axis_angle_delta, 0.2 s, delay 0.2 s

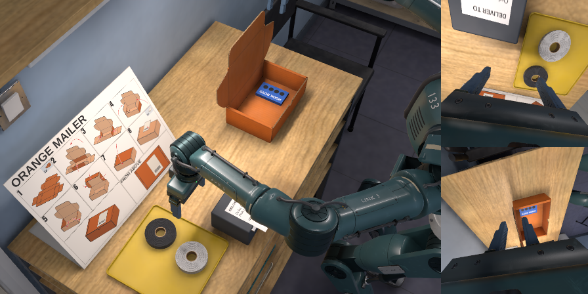R 621 -190 227, -7 26 -96, -100 0 7, 30. L 533 431 111, 5 0 -100, 1 100 0, 95. Base. Camera 160 909 1143, 30 -51 -81, -86 -51 0

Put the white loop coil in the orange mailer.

right position: 0.0 0.0 0.0
left position: -4.4 7.9 -3.2; rotation: 0.17 0.97 0.16 2.7
base: 0.0 0.0 0.0
